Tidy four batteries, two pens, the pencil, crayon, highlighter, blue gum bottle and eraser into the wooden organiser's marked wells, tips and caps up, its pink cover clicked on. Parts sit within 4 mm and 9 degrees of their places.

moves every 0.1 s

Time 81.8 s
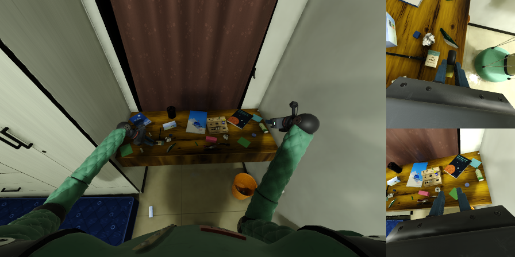C549 R605641385489568573599500515029e561684263 L428705393562578504501505400019e359656269

L539488517515507506500
L540494518516507507500
L541497518516507508500
L540496518516507508500e524509519
L541497518516508509500
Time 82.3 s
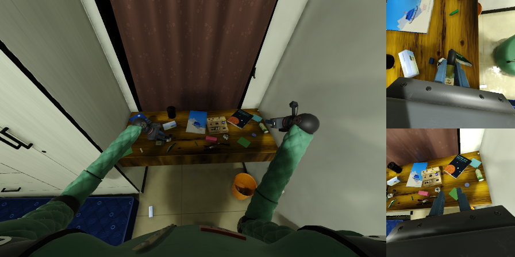C549 R605641385489568573599500514029e561684262 L449701403553582519484532407019e368659277

L540497518515508510500
L541496519515508510500
L539497518514508510500
L540497518514508511500
L540496518513507511500
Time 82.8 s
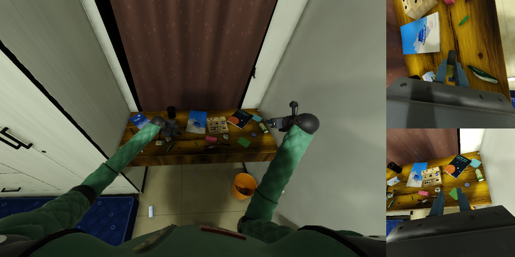C549 R605641385489568573599500514029e561684262 L470701413541584534463550422019e379660288

L541496518513508512500e532502525
L540496518513508512500
L540497517512508513500
L539496517511508513500
L540495518511508514500
